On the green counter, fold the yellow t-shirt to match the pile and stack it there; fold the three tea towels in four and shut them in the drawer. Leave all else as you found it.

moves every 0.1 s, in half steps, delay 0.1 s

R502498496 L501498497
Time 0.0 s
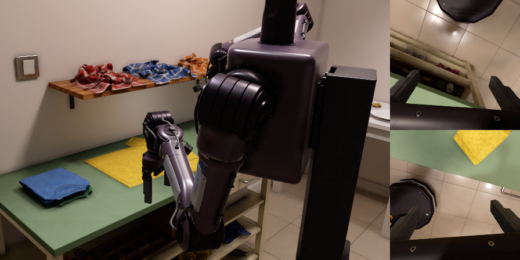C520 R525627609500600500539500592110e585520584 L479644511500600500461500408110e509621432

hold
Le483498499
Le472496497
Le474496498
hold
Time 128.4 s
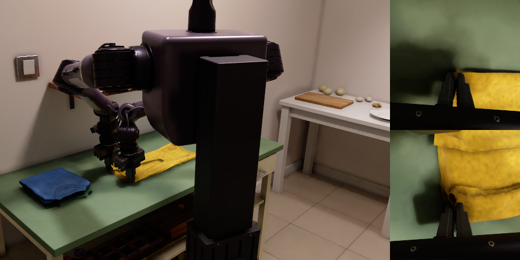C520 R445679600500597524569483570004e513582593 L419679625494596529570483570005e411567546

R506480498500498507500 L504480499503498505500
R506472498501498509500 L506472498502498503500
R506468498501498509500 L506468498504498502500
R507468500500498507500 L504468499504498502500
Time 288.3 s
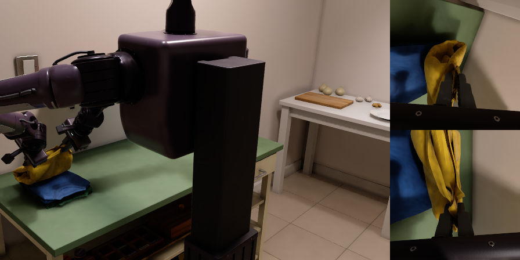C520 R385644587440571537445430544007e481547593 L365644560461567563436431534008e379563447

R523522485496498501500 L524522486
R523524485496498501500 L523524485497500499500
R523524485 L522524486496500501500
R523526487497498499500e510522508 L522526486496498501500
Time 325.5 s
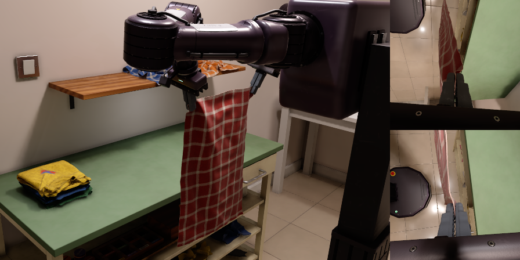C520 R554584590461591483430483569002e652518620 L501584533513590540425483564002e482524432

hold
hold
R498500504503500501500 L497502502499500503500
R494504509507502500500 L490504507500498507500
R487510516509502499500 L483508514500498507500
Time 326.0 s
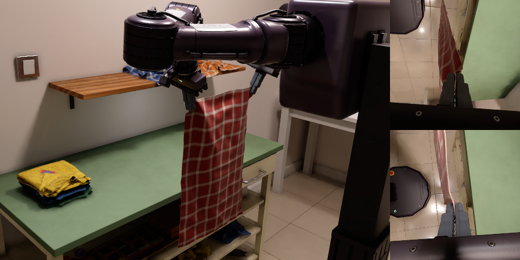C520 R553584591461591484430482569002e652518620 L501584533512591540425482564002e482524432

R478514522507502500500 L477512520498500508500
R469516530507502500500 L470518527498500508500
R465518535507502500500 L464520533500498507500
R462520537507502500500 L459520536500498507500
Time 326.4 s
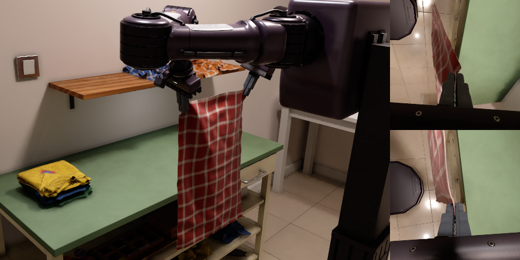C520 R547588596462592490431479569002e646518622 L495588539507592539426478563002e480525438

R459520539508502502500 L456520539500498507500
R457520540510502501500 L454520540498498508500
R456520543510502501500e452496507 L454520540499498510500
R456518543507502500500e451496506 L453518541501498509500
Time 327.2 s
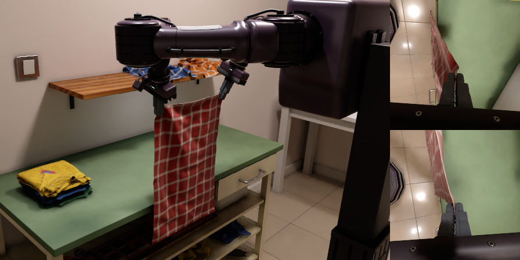C520 R527596615462592502433471568002e628518625 L474596557496592538427471562002e474527456

R463502534511502505500 L463502531503498512500e498496533
R464502533511502505500 L463500534505498511500e498500533
R465502535512502504500 L463502534505498511500
R464502536512502507500 L463500534505496511500
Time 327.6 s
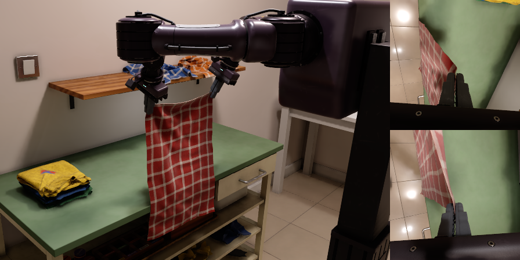C520 R519598623459591509434464566002e621518625 L465598565488591540429464561002e474527463

R461498535512502507500 L463500534505496511500
R463500534511502505500 L464502536505498511500
R463500534511502505500e465496494 L464500533505498511500
R463498534512502507500 L464498533505498511500
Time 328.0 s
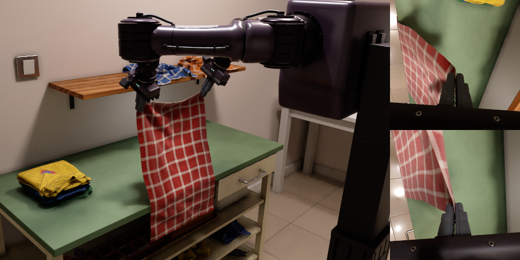C520 R510598631456588516437457564002e614519624 L456598574480588543431456558002e473527469

R464496533512502507500 L464498533503498512500
R466498532511502505500 L466498532503498512500
R466498532511502505500 L466496532505498511500
R466496532511502505500 L464494533507498510500
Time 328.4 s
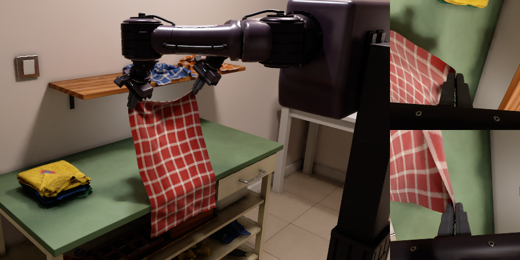C520 R502598639453585524439449561002e608519623 L448598581472585545434449556002e474528475

R466492532509502506500 L464492533505498508500
R463490534509502506500 L464490533504498509500
R461488535508502504500 L464488536504500509500
R461486535508502504500 L462486537504498509500
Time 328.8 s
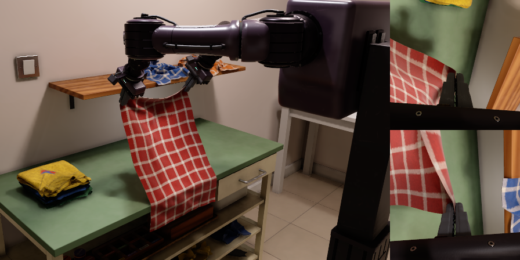C520 R493597647451581530442443558002e602520621 L440597589466582547437443553002e475529482

R461484535508502504500 L461484535505498508500
R464484533508502504500e455498479 L464484533505498508500
R469484530509502506500e459500481 L467484529504498509500e514494543
R473484525511500505500 L472484523504498509500
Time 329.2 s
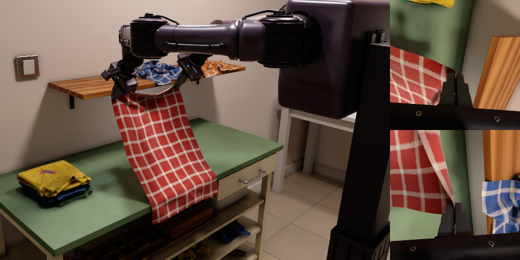C520 R484594655448578535445438556002e593520618 L431594598461578549440438551002e477529490

R480488520509500503500 L478484522504498509500
R485490514508502504500 L485490514504500509500
R491492508508502504500 L491494508504500507500
R498494504505502504500 L497496502503498505500
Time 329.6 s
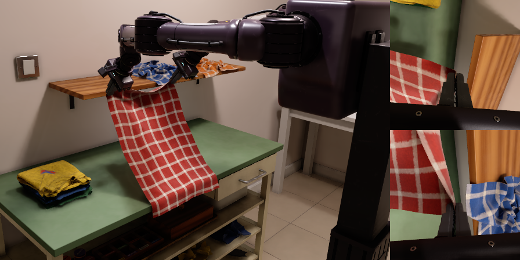C520 R479592660447574540447433552002e589521616 L426592602456574551444433549002e478527495

hold
hold
hold
hold
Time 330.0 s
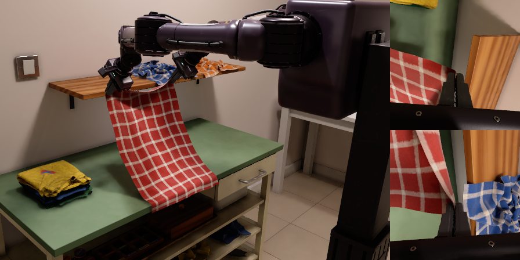C520 R479592660446573542448432552002e589521616 L425592602454573551445432548002e478528495

hold
R505498497
hold
hold
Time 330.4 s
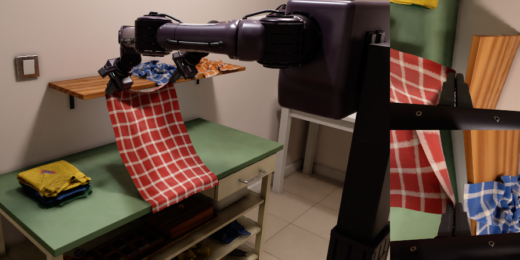C520 R479592660446573542448432552002e589521616 L425592602454573551445432548002e479528495

hold
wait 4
R502498499503500501500 L502496499
R499496503 L498496501501500502500
R496496505502500503500 L495494503502500503500
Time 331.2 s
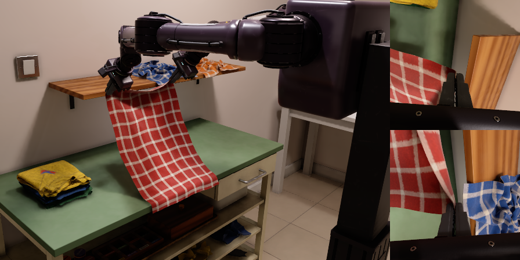C520 R479592660446573542448432551002e589521616 L425592603454573551445432548002e479528495

R492494505502500503500 L493494504502500503500
R492494505504500502500 L493494507502500503500
R491492508 L491494508
R494494509503500501500 L490494507502500503500
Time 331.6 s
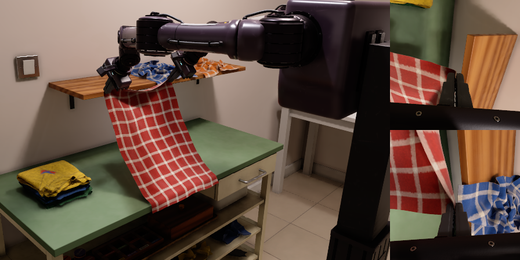C520 R477591662445571544449430550002e587521615 L423591605453571552446430547002e479528496

R493494507504500502500 L493494507
R495494503 L495494503502498503500
R499494503504502502500 L498494501
R502496499
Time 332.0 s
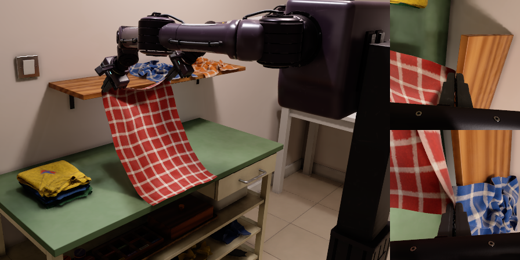C520 R475590664444570545450429549002e585522614 L421590606451570552447428546002e480528499

L503498498
hold
hold
hold
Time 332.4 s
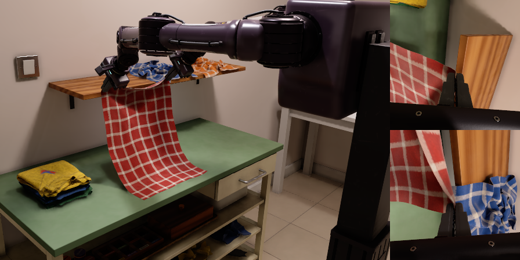C520 R474590664444569546451428548002e585522614 L421590607451570552447428546002e480528499

R503498498
L505496497
hold
hold
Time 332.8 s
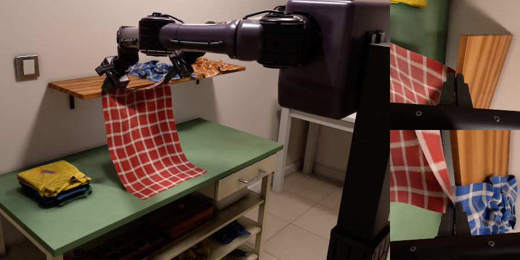C520 R474590664444569546450428549002e585522614 L421590607451570552447428546002e480528499

hold
hold
hold
hold
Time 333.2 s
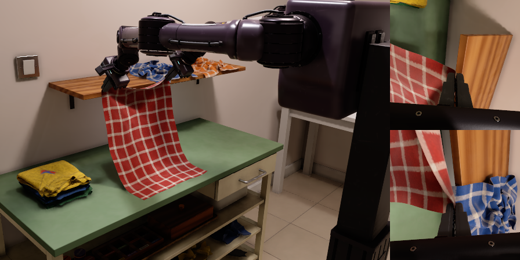C520 R474590664444569546450428549002e585522614 L421590607451570552447428546002e480528499

hold
hold
hold
hold
R503506498 L503506498499500503500
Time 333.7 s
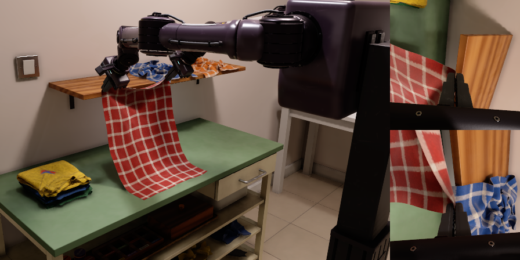C520 R474590664444569546450428549002e585522614 L421590607451570552447428546002e480528499

R504516499 L503518498
R504530502 L504532499
R504542502 L504540502501500502500
R504554502503500501500 L506552501
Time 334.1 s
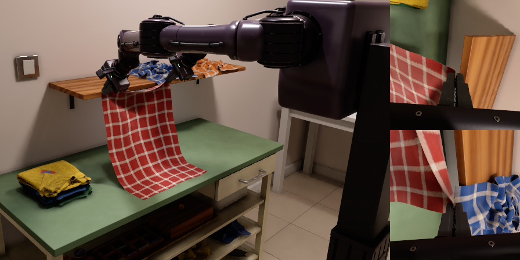C520 R475594665444569546450428549002e584524613 L421594607450569552448428546002e481530500

R504558502 L504558502
R504562502 L506564501501500502500
R506562501 L504562499
R506558498501500502500 L504558499501498502500
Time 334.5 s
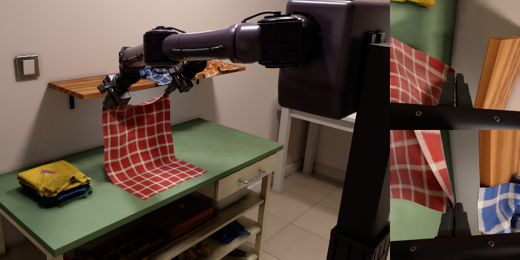C520 R475607666444569547450428548002e582532612 L421607608450569552448428546002e483537503

R506552498503500501500 L505552497499498503500
R508548495 L510546493
R512542490501502497500 L511542488498500501500
R519538485501502497500e485520481 L517540482496498501500
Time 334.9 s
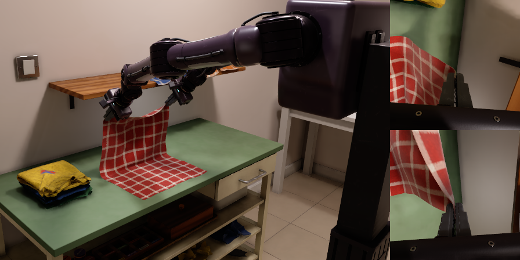C520 R475620666444569547450427547002e580541608 L422620608448569551449427546002e487544506

R525538479501500494500e492518488 L522538476
R528536477e502518496 L527536472497498499500
R531536475499502496500 L526536471496498501500
R530534476 L528534474496500498500e503510498
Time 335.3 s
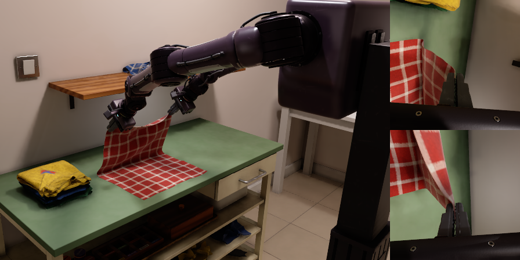C520 R479629663447570548448429547002e580543608 L425629604448570549448428547002e487548504

R530532473499500498500 L530534473
R532530472 L531528470499500498500
R535530470499500498500 L534530468
R537530466499500498500 L536530467499500498500
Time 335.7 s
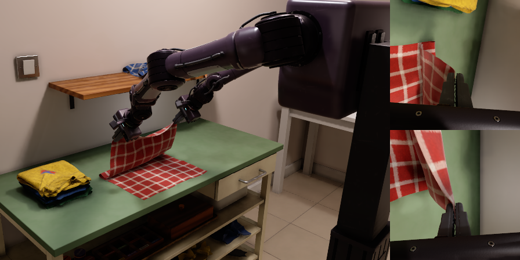C520 R485637657448571547447430548002e585545610 L432637599449572547447430548002e485550500

R537530466499500498500 L538530463
R538528468499500498500 L536528464499500498500
R538528468499500498500 L536528467
R538528468497500499500e509508503 L536528467497500499500
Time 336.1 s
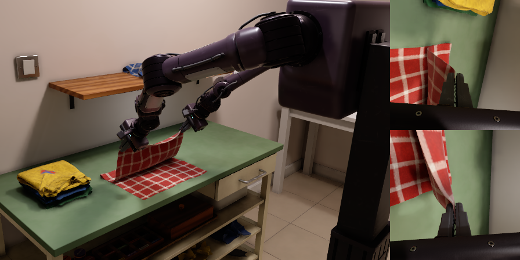C520 R493644650449573547446431549002e590547613 L439644591449573547446431549002e483552493

R536530467497500499500 L536528467497500499500
R533528471499500498500 L532530469499500498500
R531530470498500497500 L532532472499500498500e502510496
R528532474 L528532474499500498500
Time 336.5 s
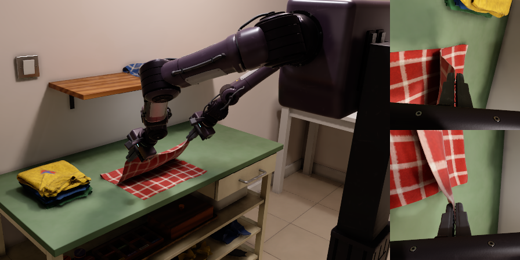C520 R501651644450574546446433550002e594548615 L447651585450574545445433550002e483555488

R528536474 L528534474
R530540476499498498500 L527538472499502498500
R528540474 L528542474
R528540474 L527540475499500498500
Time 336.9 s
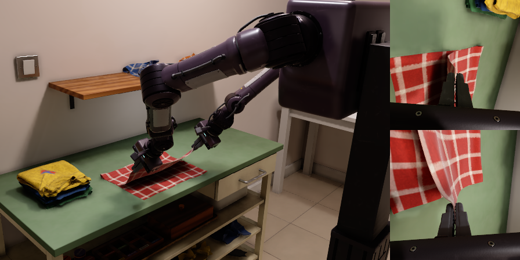C520 R507659638451575545444434551002e596552614 L453659579451575545445434551002e483557487

R527540475499500498500e493522486 L527540475
R523536480 L525536479
R518530483 L520530482499500498500
R515522486499500498500 L515522486
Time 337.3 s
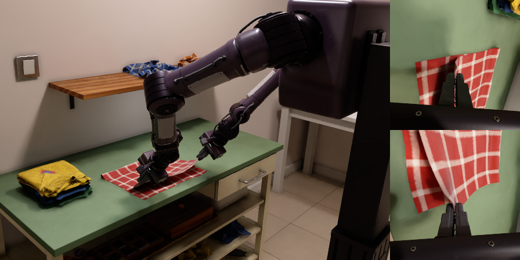C520 R512668633452576544444435551002e596556612 L458668574452576544444435551002e486562486

R509512489 L511512491
R506504494
L502500496
R503498501
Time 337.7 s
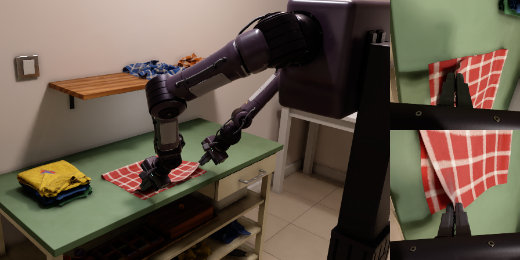C520 R514672631453577543443436551002e596558611 L460672572453576544444435551002e487563486

hold
hold
L502498499
L500498500
R499496498
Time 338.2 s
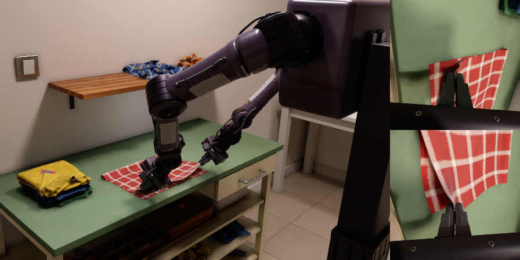C520 R514672631453577543443436551002e596558611 L460672572453576544444435551002e487564486

L500498500
hold
hold
hold
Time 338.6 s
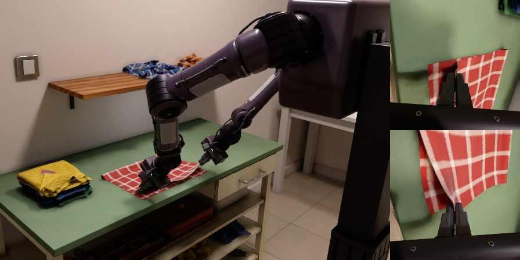C520 R514672631453577543443436551002e596558611 L460672573453576544443435551002e487564486

R503504498 L503502498
R503508498 L506508494
R502514496 L507514493
R503516493 L507516493
R504514495500502500500 L506514494
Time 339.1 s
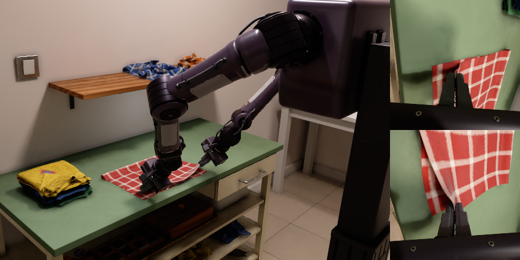C520 R514674631453577543443436551002e596560610 L460674572453576544443436551002e488565486

R502510496 L504510495
hold
hold
L501498497
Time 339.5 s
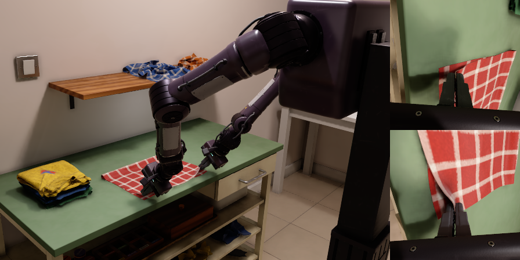C520 R514676631453577544444436552002e595562608 L461677571453576544444435551002e489566487

hold
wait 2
R502498499500500500510 L502498499500502500510
R502498499500500500507 L502498499500502500507
L502496499
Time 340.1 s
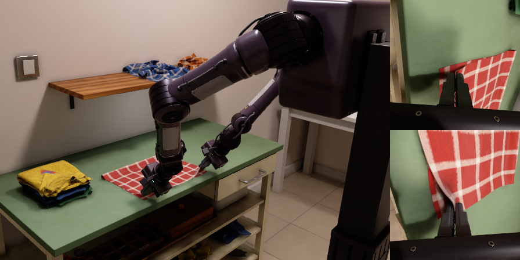C520 R514676631453577544444436552002e595562608 L461677571453576544444436552002e489566486

hold
hold
hold
R503498498500500500509 L502498499500500500509
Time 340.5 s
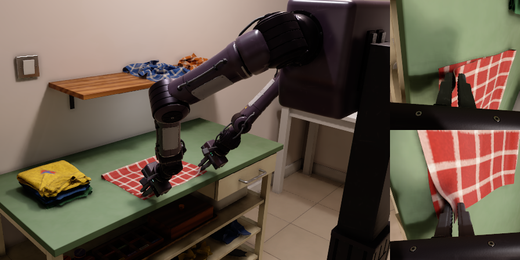C520 R514676631453577544444436552008e595562608 L461676571453576544444436552008e489566486

L503498498
R503498498
hold
hold
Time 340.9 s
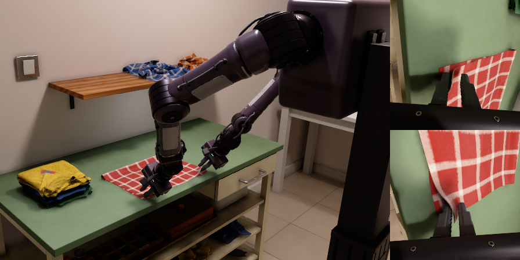C520 R514676630453577544444436552017e595562609 L461676571453576544444436552017e489566486

hold
R503498498 L504498495
R507498493 L507498493
R513496487 L513496487500500500503
R518494483500500500503 L518496483e493494497
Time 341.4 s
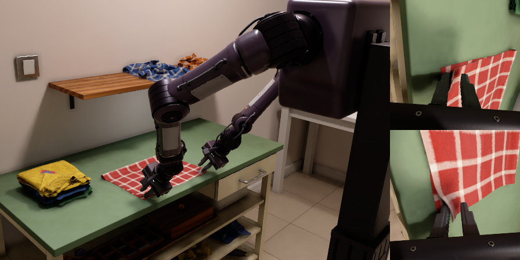C520 R515676630453577544444436552017e596562609 L462676570453577544444436552017e488566486

R520494482 L520494482
R521494481 L520494482
R518490481497502499506 L517490482496502501504
R517486479492506498500 L515486483491506497500
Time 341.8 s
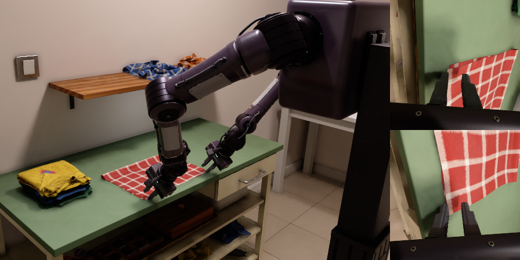C520 R519675626453577544444436552020e599561611 L466676567453577544444436552020e486565483

R515480476488508496504 L512480485488508496504
R512474471488510496500 L513474484486510497500
R510472467486510497503 L512472485486510497503
R510474465485510495500 L508474487487510494500
